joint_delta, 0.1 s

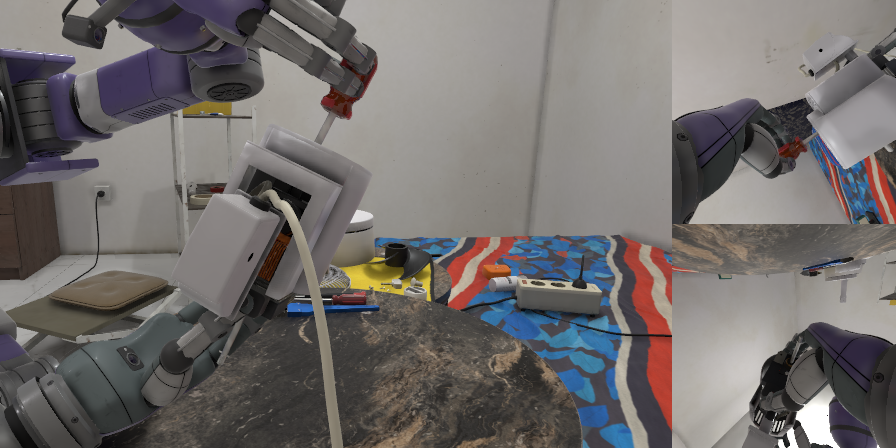R joints 83 1 -27 68 -52 52 -48, 702 109 241, 55 46 70, -41 88 -26, 75, tips 22 4 124, 21 95 125, 4 95 125, -13 93 122. L joints 153 27 -82 90 40 -94 -2, 737 166 404, 39 80 -46, -87 49 11, 19, tips 15 -30 124, 23 -64 125, 6 -63 124, -10 -43 55. Torso joints 52. Camera 960 -124 375, -60 77 -23, 79 62 2

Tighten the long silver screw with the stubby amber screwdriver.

R501500500502500499501485t498559482i500461497m500480498r501490500 L500496497501497492503485t501485496i499509497m500506497r500500500
